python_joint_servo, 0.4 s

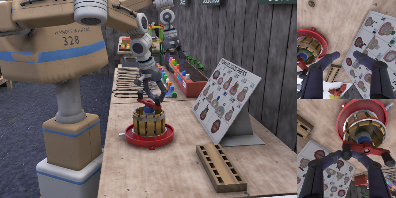R joints 99 -7 -110 83 -51 3 19, 384 72 188, 11 33 -94, -96 27 -2, 16, tips 0 -16 144, 0 16 146. L joints 118 52 -116 123 -73 2 34, 376 320 254, 20 -2 -98, 57 81 10, 30, tips 0 23 146, 0 -23 146. Torso joints 593. Base. Camera 802 -898 533, -40 86 -31, 91 42 -2
right.servo_j([1.722, -0.127, -1.921, 1.456, -0.885, 0.055, 0.324])
right.gripper.move(0.016)
right.move_thumb(0.000, -0.016, 0.144)
right.move_index(0.000, 0.016, 0.146)
left.servo_j([2.062, 0.903, -2.016, 2.155, -1.268, 0.026, 0.595])
left.gripper.move(0.030)
left.move_thumb(0.000, 0.023, 0.146)
left.move_index(0.000, -0.023, 0.146)
torso.move(0.593)
base.move(0.000, 0.000, 0.000)

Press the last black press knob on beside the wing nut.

right.servo_j([1.697, -0.132, -1.938, 1.438, -0.871, 0.044, 0.308])
right.gripper.move(0.000)
right.move_thumb(0.000, 0.013, 0.128)
right.move_index(0.000, -0.028, 0.117)
left.servo_j([2.061, 0.903, -2.017, 2.150, -1.267, 0.027, 0.591])
left.gripper.move(0.029)
left.move_index(0.000, -0.022, 0.146)
